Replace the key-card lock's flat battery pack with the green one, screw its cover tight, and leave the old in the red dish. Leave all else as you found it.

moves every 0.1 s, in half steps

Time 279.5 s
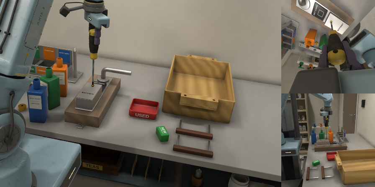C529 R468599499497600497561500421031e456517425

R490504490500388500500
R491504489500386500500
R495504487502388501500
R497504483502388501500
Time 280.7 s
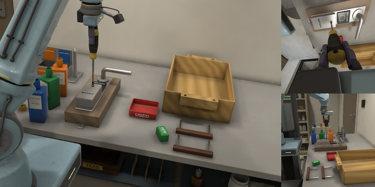C529 R469598492502600499504501600031e469518416

R510490497500444500500
R501480498500490500500
R492484501498546499500
R488496504498586499500
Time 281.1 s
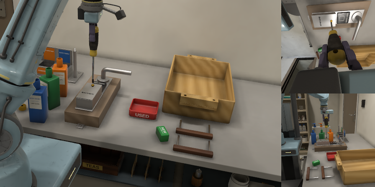C529 R469596492502600499512501599031e469517415

R487498505500602500500
R488498506501604498500
R490498510501604498500
R492500511500604500500
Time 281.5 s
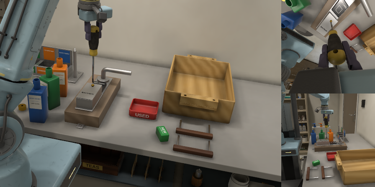C529 R466595494501600498579501561031e463516418

R495500511500606500500
R497500515498608499500
R500500517498610499500
R502500514500610500500
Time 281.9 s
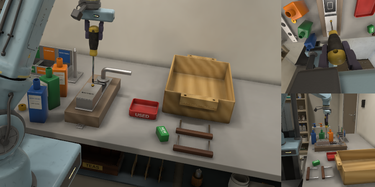C529 R466596497499600497599500484031e459516422

R506498512500610500500
R509498511500610500500
R511502513498610499500
R511500508498610499500
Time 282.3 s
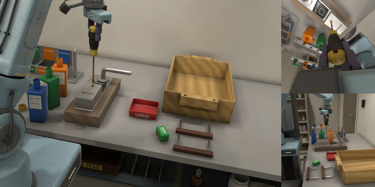C529 R468596500498600497554499416031e456517424

R514500505500612500500
R516500502500610500500
R516500499500608500500
R513498495500608500500
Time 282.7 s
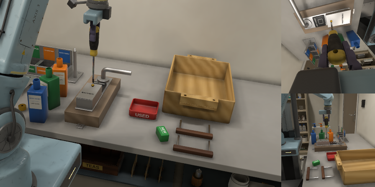C529 R471596500497600500474499404031e453516425

R513498492500610500500
R511500491500608500500
R508500489500606500500
R505500486499606502500
